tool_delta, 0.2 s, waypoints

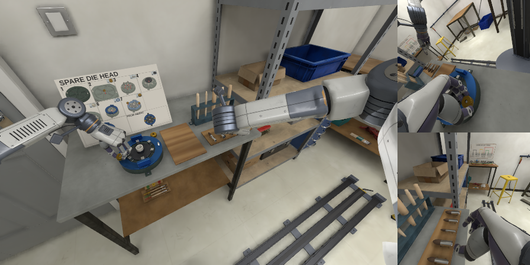R 135 413 476, -17 82 54, 95 0 30, 28, tips 15 17 124, 15 77 125, 6 44 74, -10 40 66, -21 39 59. L -314 480 381, 0 100 1, -99 0 12, 21, tips 20 -27 124, 25 -64 126, 5 -61 125, -11 -43 56, -22 -42 51. Base. Head 0 43. Camera 1380, 0 68 73, 100 0 0

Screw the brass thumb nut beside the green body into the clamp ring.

R499499498500500500499t500500500i500500500m500500500r500500500l500500500 L504500500500501503485t489470488i496518494m501512494r500500500l500500500 B500500500 E499500
